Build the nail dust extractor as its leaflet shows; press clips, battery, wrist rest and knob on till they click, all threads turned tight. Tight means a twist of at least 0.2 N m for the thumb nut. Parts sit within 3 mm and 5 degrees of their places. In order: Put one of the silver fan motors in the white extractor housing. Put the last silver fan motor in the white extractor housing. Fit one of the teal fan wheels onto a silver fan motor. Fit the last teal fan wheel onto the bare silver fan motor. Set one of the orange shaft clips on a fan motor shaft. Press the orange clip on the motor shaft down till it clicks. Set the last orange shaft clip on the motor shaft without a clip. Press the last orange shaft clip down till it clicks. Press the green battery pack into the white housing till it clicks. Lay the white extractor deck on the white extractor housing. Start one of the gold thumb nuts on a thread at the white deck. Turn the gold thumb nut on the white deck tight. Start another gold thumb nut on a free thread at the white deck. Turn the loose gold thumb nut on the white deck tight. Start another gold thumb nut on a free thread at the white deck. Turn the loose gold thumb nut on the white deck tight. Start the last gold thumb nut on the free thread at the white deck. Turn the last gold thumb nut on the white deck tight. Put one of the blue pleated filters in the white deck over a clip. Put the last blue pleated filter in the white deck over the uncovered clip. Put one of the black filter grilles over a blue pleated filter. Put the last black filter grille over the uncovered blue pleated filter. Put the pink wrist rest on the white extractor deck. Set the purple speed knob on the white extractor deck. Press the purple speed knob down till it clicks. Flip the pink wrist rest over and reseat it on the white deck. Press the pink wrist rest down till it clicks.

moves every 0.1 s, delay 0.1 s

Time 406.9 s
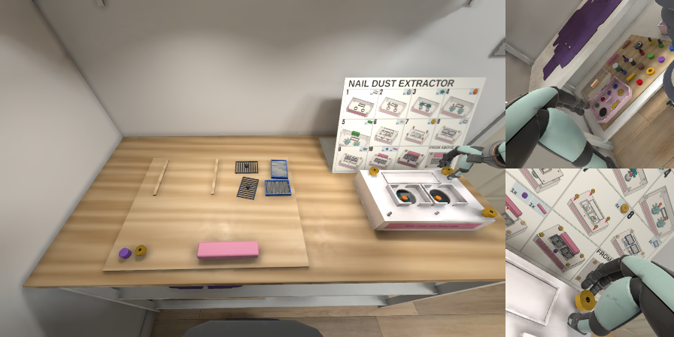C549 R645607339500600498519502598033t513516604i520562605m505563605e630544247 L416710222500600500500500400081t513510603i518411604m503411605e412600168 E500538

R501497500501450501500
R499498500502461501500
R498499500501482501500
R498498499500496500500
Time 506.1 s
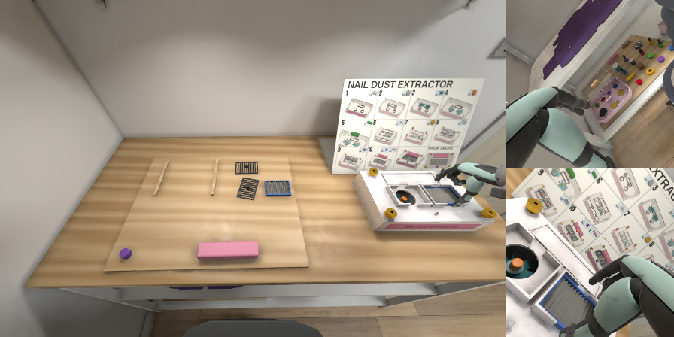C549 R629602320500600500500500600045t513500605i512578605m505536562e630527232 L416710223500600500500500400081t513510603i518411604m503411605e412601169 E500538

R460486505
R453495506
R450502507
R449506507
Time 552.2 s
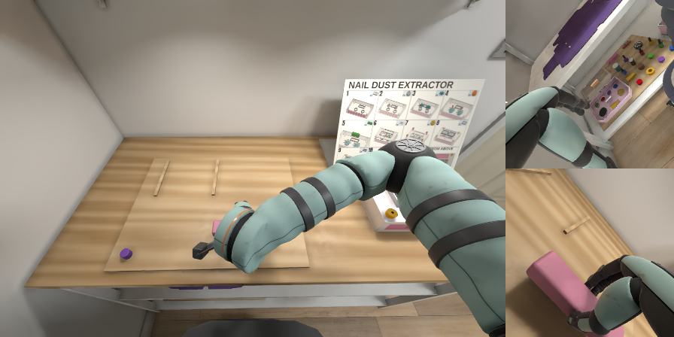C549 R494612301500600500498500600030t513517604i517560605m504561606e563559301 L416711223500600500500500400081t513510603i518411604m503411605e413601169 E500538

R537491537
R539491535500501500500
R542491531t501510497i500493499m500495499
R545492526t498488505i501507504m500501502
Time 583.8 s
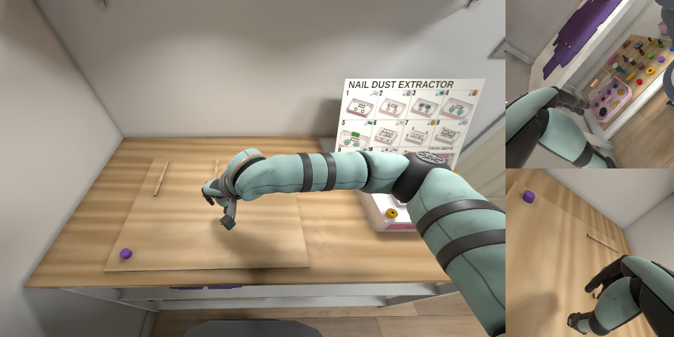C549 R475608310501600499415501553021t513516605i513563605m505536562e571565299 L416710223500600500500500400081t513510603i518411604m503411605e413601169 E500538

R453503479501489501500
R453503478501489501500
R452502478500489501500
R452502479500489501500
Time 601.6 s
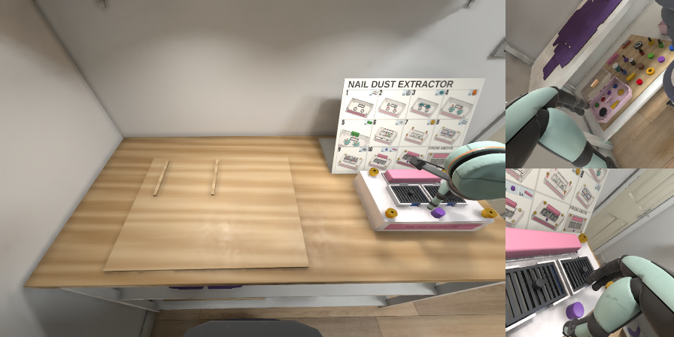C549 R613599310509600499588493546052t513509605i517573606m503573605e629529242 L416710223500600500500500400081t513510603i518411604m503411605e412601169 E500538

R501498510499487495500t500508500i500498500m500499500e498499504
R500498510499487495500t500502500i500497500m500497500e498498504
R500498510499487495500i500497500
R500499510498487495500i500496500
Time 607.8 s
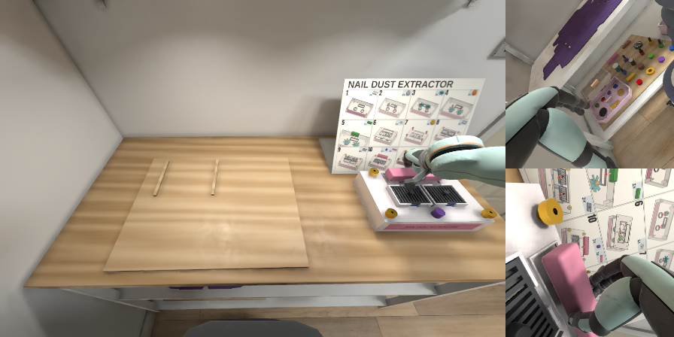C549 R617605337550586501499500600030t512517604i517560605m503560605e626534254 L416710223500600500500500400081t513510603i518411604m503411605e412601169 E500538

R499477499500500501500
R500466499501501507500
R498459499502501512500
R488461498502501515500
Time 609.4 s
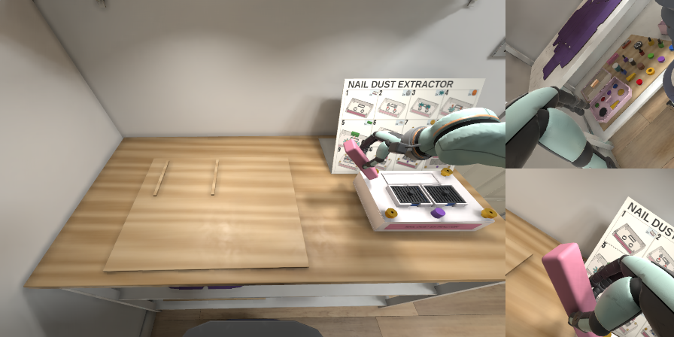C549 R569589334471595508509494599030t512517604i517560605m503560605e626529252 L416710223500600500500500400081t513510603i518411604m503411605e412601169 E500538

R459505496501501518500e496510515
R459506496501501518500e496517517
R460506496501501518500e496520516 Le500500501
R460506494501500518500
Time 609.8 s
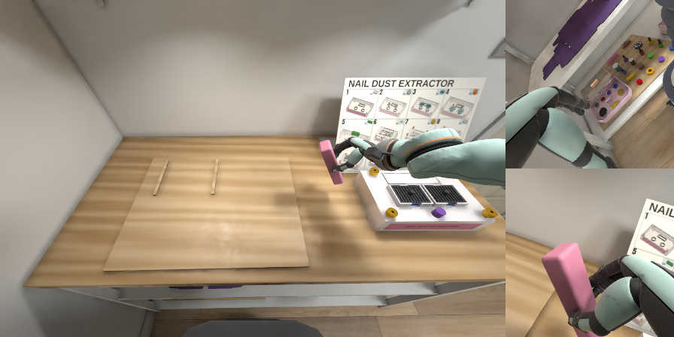C549 R551591333448585510512495599030t512517604i517560605m503560605e624534259 L416710223500600500500500400081t513510603i518411604m503411605e412601169 E500538

R459506493501500518500
R460506491501501517500
R462507488501501517500
R468510482501500517500
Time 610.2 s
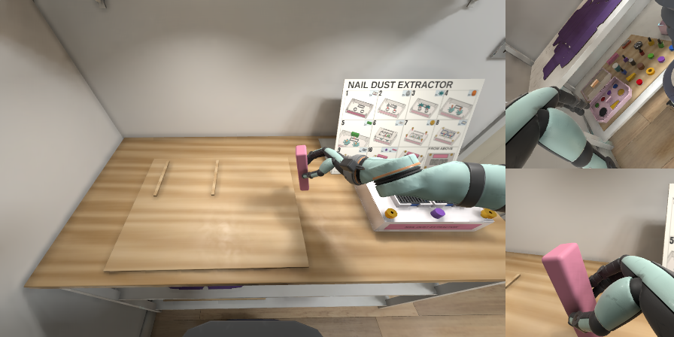C548 R532595331428568512513497599030t512517604i517560605m503560605e622547266 L416711223500600500500500400081t513510603i518411604m503411605e412601169 E500538

R477514478501500516500
R487516483501500510500e499543489
R495516491501500504500
R498510496
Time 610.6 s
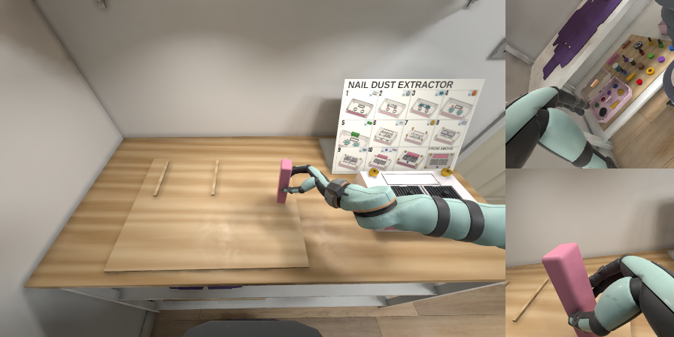C548 R521600323415551513514499599030t512517604i517560605m503560605e621566265 L416711223500600500500500400081t513510603i518411604m503411605e412601169 E500538

R499502499500500501500
hold
hold
hold
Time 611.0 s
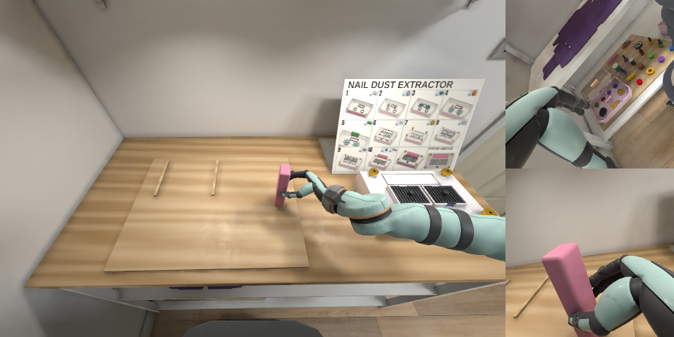C549 R521603323414549513514499599030t512517604i517560605m503560605e620570263 L416711223500600500500500400081t513510603i518411604m503411605e412601169 E500538

Rt502532488m501489496
R501499499
hold
hold
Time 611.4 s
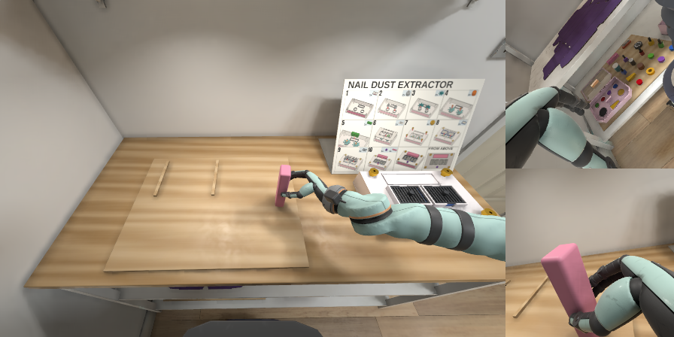C549 R521603323414550513514499599030t511517604i517560605m503560605e621570263 L416711223500600500500500400081t513510603i518411604m503411605e412601169 E500538

hold
R500501499
R500504499
R500504499499500500500
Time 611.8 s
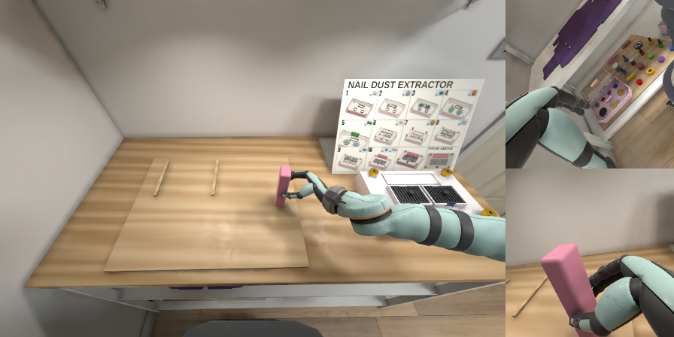C548 R521604323414550513514499599030t511518604i517560605m503560605e621570263 L416711223500600500500500400081t513510603i518411604m503411605e412601169 E500538

R500503499
R500503499
R500502499
hold
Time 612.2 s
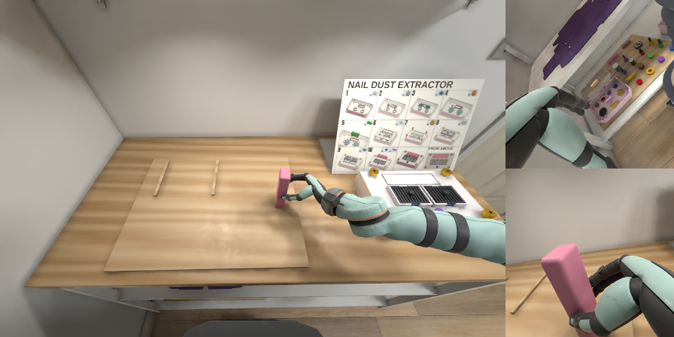C549 R521606323414550512514500599030t511518604i517560605m503560605e620572263 L416711223500600500500500400081t513510603i518411604m503411605e412601169 E500538

hold
Rt503524493i500483495m500491497
Rt501509498i500494499m500497499
Rt500499500i500501500m500501500
hold
Rt499499500i500502500m500502500
Rt500498500i500502500m500502500
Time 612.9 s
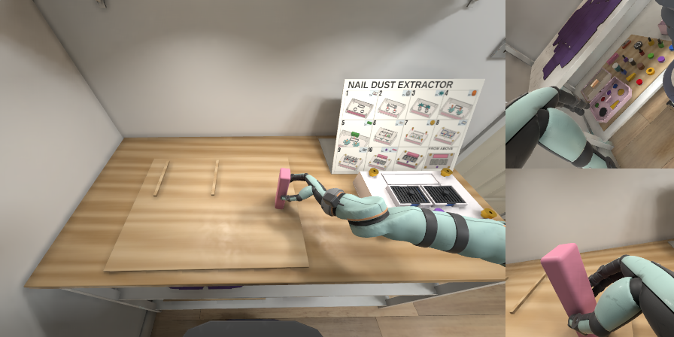C548 R521606323414550512514500599034t511515604i517561606m503562605e620572263 L416711223500600500500500400081t513510603i518411604m503411605e412601169 E500538

Rt500494500i500505500m500506500
Rt501490500i500510500m500510500
Rt501488500i500512500m500513500
Rt501492500m500508500
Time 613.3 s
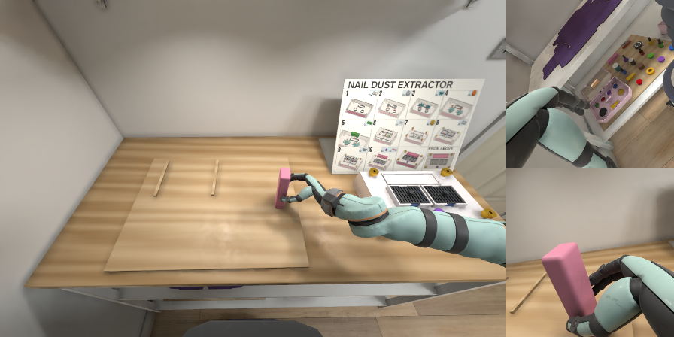C548 R521606323414550512514500599044t511510604i517567606m503568605e620572263 L416711223500600500500500400081t513510603i518411604m503411605e412601169 E500538

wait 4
Rt500501500
hold
R500498499
hold
R500497499
R504495499
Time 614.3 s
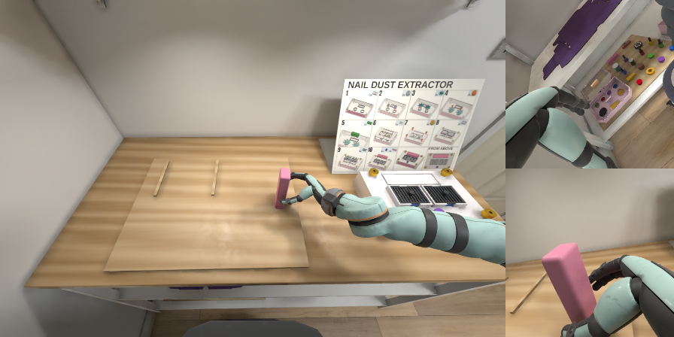C548 R521606323414550512514500599060t512503604i517576606m503576605e620572263 L416711223500600500500500400081t513510603i518411604m503411605e412601169 E500538

R508492498
R509490497
R509490498
R509490498
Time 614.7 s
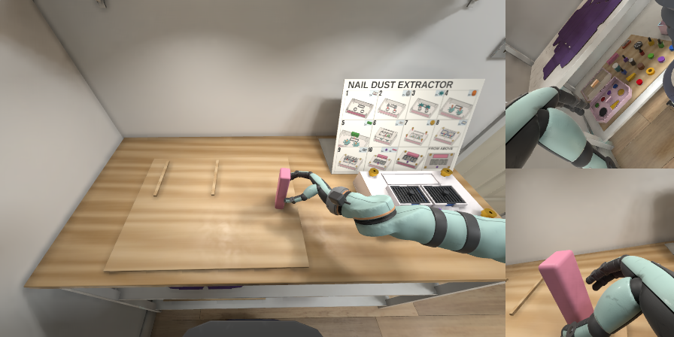C548 R524604322414550512514500599060t512503604i517576606m503576605e622569261 L416711223500600500500500400081t513510603i518411604m503411605e412601169 E500538

R509490498
R509490498
R508490498500500499500
R504485499499500493500
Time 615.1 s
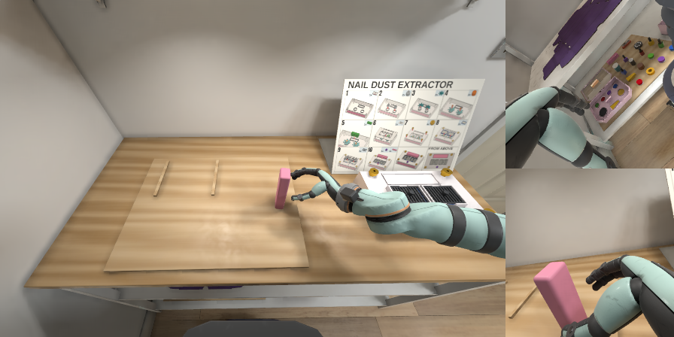C548 R528600322414550512514500599060t512503604i517576606m503576605e625564259 L416711223500600500500500400081t513510603i518411604m503411605e412601169 E500538

R499479499498500485500
R496479500498500482500e492460520
R495482500497500482500
R494484500497500482500
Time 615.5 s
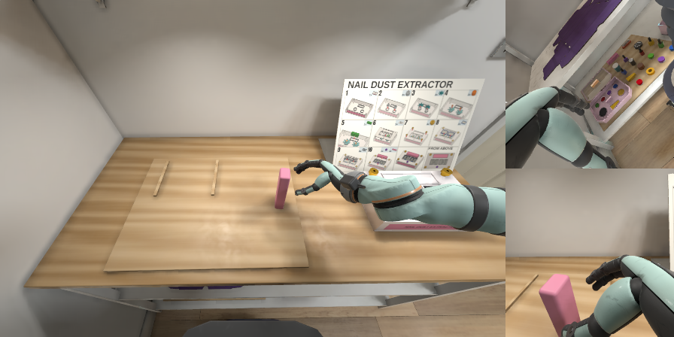C549 R528593322424564511514500599060t512503604i517576606m503576605e624550264 L416710223500600500500500400081t513510603i518411604m503411605e412601169 E500538

R494485499498500482500
R493486499498500482500
R491488500497500482500
R490489500497500482500
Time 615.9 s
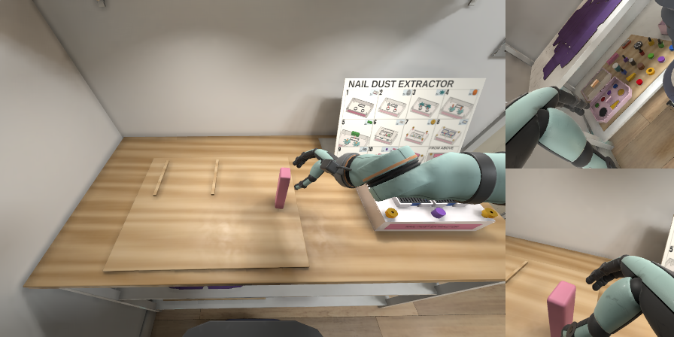C549 R527588322444583509515499599060t512503604i517576606m503576605e617540272 L416710223500600500500500400081t513510603i518411604m503411605e412601169 E500538

R490491500497500482500
R489492500497500482500
R489493501498500482500
R489495500498499482500
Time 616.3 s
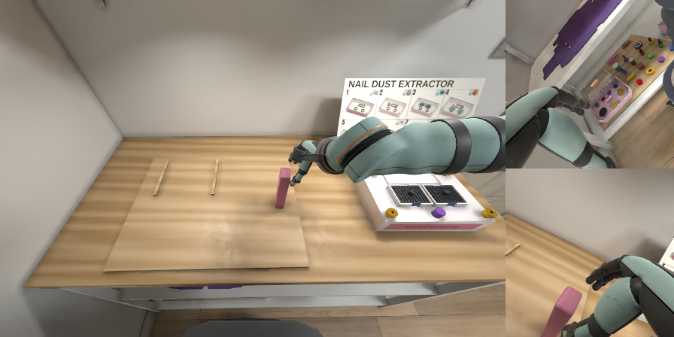C549 R523585322469595504515500599060t512503604i517576606m503576605e606533283 L416710222500600500500500400081t513510603i518411604m503411605e412601169 E500538

R489496500498500482500
R488497501498500482500
R488499501498500482500
R489500500498500482500
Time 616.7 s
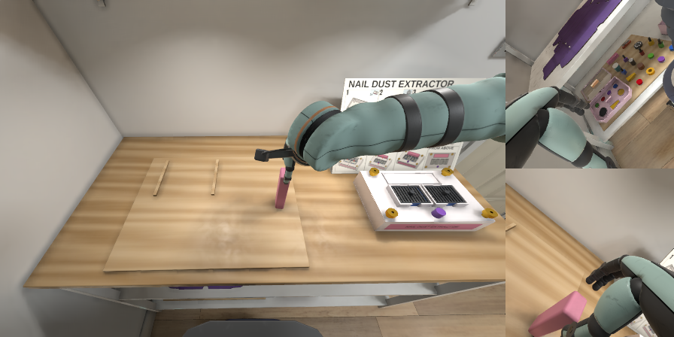C549 R519584323496600501514500599060t512503604i517576606m503576605e590525291 L416710222500600500500500400081t513510603i518411604m503411605e412600169 E500538

R489501500498500483500
R490503500497500483500
R490505500497500482500
R491506500498500482500
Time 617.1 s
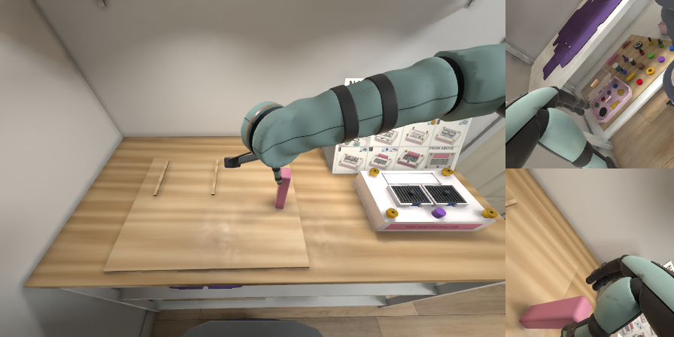C549 R515585323523597497514500599060t512503604i517576606m503576605e573519295 L416710222500600500500500400081t513510603i518411604m503411605e413600168 E500538

R492507500498500483500
R493509500498500483500
R494511500498499483500
R494512500498499483500
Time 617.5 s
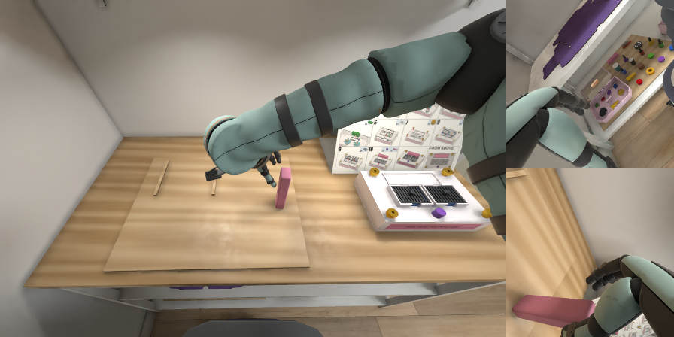C549 R512589323548587493514500599060t512503604i517576606m503576605e555518296 L416710222500600500500500400081t513510603i518411604m503411605e413600168 E500538

R496513499498500483500
R497516499498499482500
R498517499498498484500
R499510499499499490500
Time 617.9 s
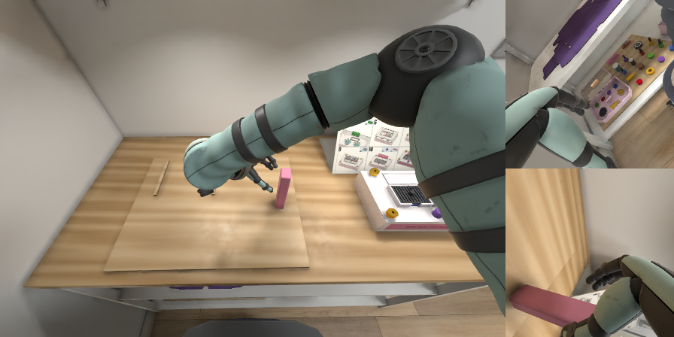C549 R510595324570571490514500599060t512503604i517576606m503576605e539522296 L416710222500600500500500400081t513510603i518411604m503411605e413600168 E500538

R501503499
hold
hold
hold
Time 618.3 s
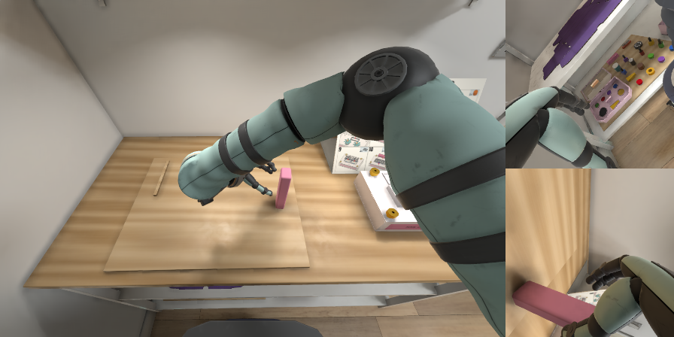C549 R510598324576564490513500599060t512503604i517576606m503576605e534525295 L417710222500600500500500400081t513510603i518411604m503411605e413600168 E500538

hold
R504503499t500505500i500497500m500495500
R507507498500499501500
R510510498t500505500m500495500e508509505
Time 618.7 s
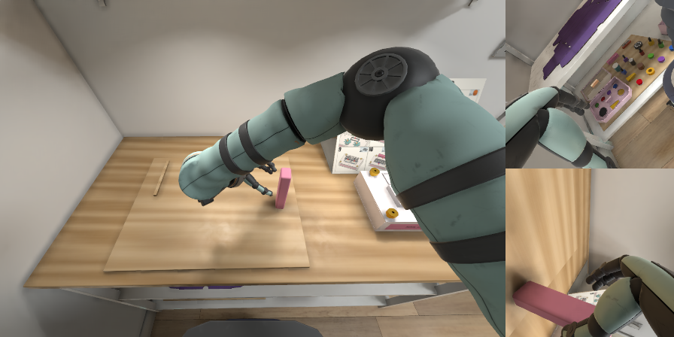C549 R511598324576564490513500599058t512504604i517575606m503575605e534525295 L417710222500600500500500400081t513510603i518411604m503411605e413600168 E500538

R512512498501499500500i500497500e508510505
R512511498i500497500e507508504
R510509498500499501500t500504500i500499500m500498500
R508506498t501515499i500493500m500495499
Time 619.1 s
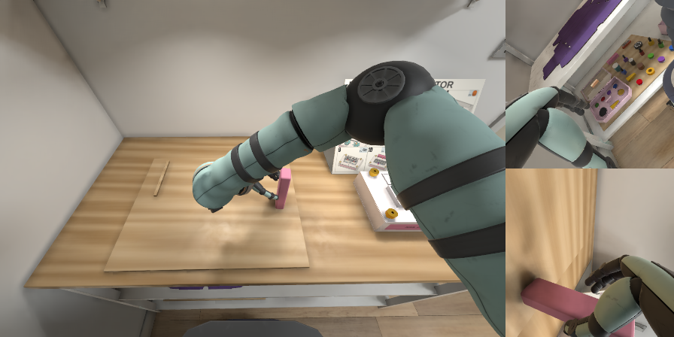C549 R515604323576564492511499599050t512509604i517571606m503570606e537529297 L416711223500600500500500400081t513510603i518411604m503411605e413601169 E500538

R506503498t500503500i500499500m500499500
R504501498t500496500m500501500
hold
hold
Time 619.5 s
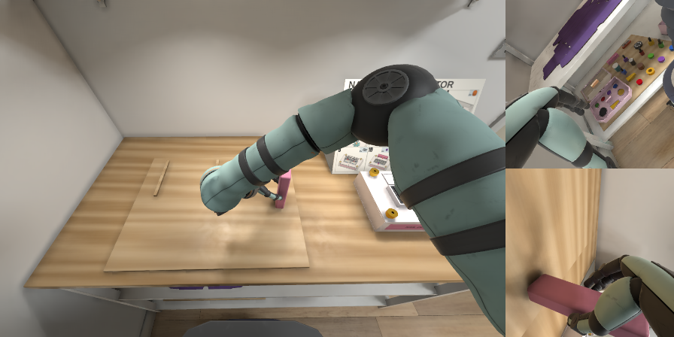C549 R517606323576565492511500599041t513514604i517569606m503568605e539530298 L416711223500600500500500400081t513510603i518411604m503411605e413601169 E500538

Rt500498500
Rt500503500i500498500m500497500
Rt500505500i500496500m500495500
Rt500505500m500495500
Rt500505500i500495500m500495500
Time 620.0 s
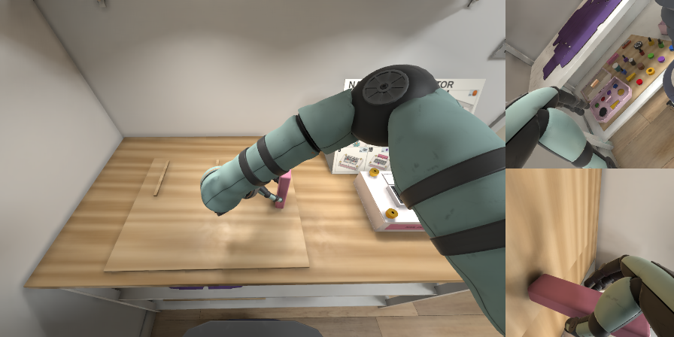C549 R517607323576565492511500599043t513511604i517568606m503567605e540530298 L416711223500600500500500400081t513510603i518411604m503411605e413601169 E500538

Rt500504500i500495500m500495500
Rt500504500i500494500m500495500
Rt500504500i500494500m500497500
Rt500501500i500498500m500499500
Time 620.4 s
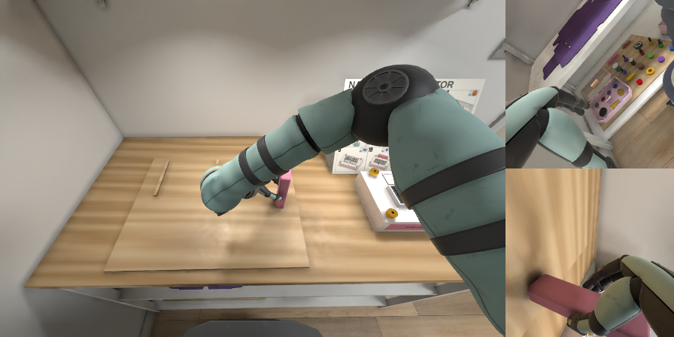C549 R517607323576565492511500599034t513515605i517562606m503562606e540530298 L416711223500600500500500400081t513510603i518411604m503411605e413601169 E500538

Rt501513498i500491498m500496499
Rt502525493i500484495m501492497
Rt503533488i500479493m501489496
hold
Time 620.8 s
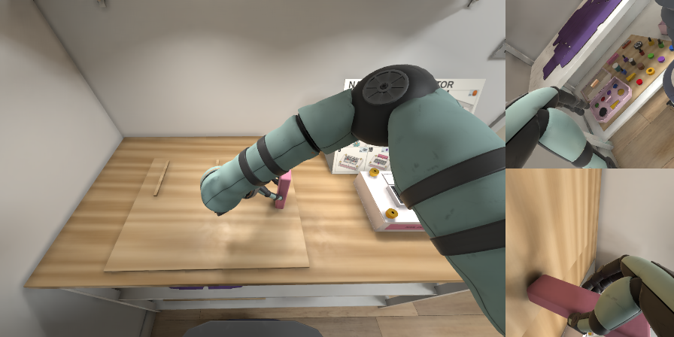C549 R517607323576565492511500599031t513517605i518560606m503560605e540530298 L416711223500600500500500400081t513510603i518411604m503411605e413601169 E500538

Rt503532488i499478493m500488496
hold
Rt504532488
hold
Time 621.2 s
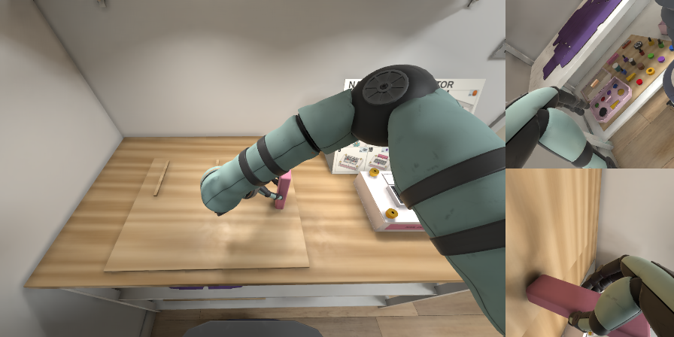C549 R517607323576565492511500599030t513518604i519560606m504560605e540530298 L416711223500600500500500400081t513510603i518411604m503411605e413601169 E500538

hold
R502489501
R505480504
R514479510500499506500
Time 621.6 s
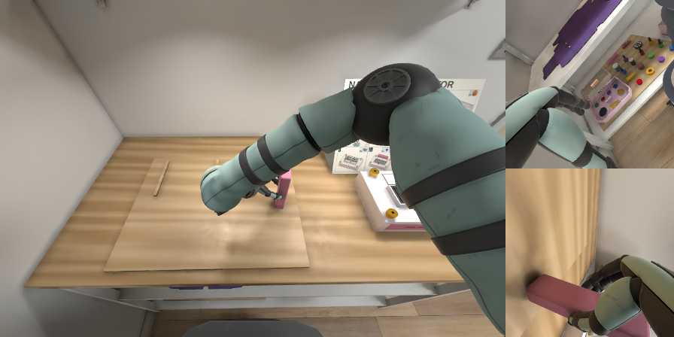C549 R518605323576565492511500599030t513518604i519560606m504560605e540529298 L416711222500600500500500400081t513510603i518411604m503411605e413601169 E500538

R524482517500499512500
R534487517500499516500e564501504
R539492512501499517500e571507499
R541495508501499517500e571507491
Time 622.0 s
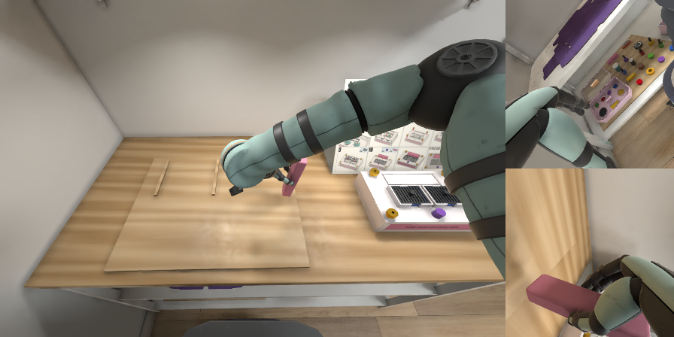C549 R527598329565576493509501600030t513518604i519560606m504560605e560525299 L417710222500600500500500400081t513510603i518411604m503411605e413600168 E500538

R542494505500499517500
R542495503500499517500
R542495503501499517500
R542496502501499517500
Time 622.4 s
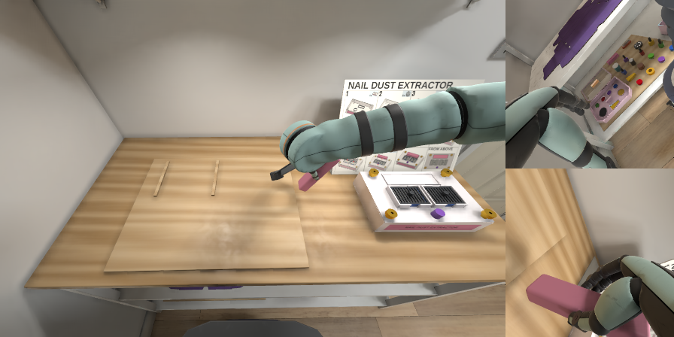C548 R544597333543590495506503600030t513518604i519560606m504560605e590528292 L416711223500600500500500400081t513510603i518411604m503411605e412601169 E500538

R542496502500499517500
R542495501500500517500
R542495501501500517500
R541496501501499517500
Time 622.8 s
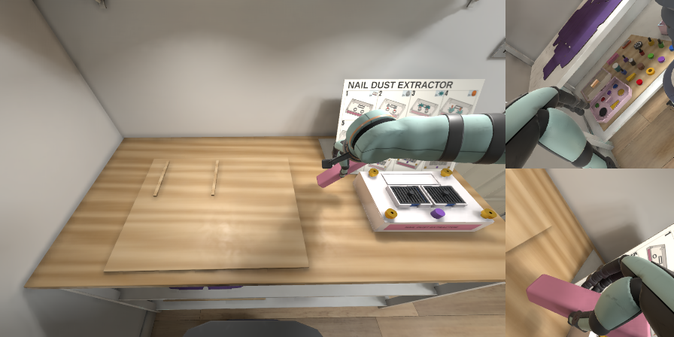C548 R561596334518598496504504600030t513518604i519560606m504560605e614532274 L416711223500600500500500400081t513510603i518411604m503411605e412601169 E500538

R541496501501499517500
R541496501501499517500
R541496501501499517500
R541495501501500518500
